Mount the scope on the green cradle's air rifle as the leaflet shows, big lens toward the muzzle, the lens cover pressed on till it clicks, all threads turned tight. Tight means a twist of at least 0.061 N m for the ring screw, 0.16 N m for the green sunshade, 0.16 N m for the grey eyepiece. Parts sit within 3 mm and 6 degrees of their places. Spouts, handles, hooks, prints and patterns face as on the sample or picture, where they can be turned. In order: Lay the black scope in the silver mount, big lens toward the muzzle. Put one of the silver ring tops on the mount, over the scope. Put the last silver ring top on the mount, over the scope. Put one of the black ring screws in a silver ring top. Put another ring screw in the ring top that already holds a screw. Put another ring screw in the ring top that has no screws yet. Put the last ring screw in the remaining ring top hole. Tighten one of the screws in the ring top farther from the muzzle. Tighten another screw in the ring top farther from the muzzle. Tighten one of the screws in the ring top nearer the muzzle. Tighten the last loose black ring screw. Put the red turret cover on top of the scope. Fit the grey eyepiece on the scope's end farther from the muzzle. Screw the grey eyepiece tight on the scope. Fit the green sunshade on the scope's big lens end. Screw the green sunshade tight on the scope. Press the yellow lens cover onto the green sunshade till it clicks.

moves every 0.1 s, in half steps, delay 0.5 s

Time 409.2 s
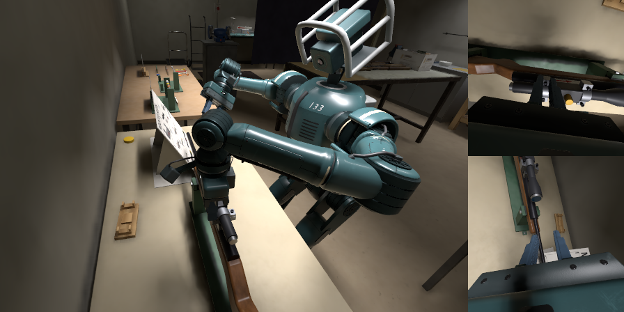C533 R485585423469569434424441473030e494576528 L496602339500600500458500591012e569558322

L497500505500598500500
L497500507500604500500
L499500506500604500500
L499500506500590500510
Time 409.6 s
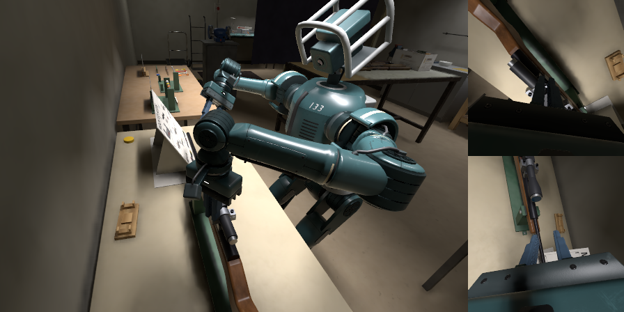C533 R485585423469569434424441473030e494576528 L497602338500600500419500559007e570556323

L500500502500516500506e500498500
L501500496500438500500
L501500494500402500500
L503500493500396502500
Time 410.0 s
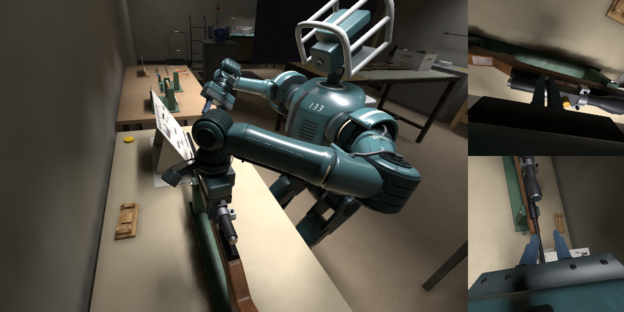C533 R485585423469569434424441473030e494576528 L496602339500600500482500598006e569558323

L503500495500396502500e508490499
L504500497500412500488
L500500500500484500500
L496500503502562500500
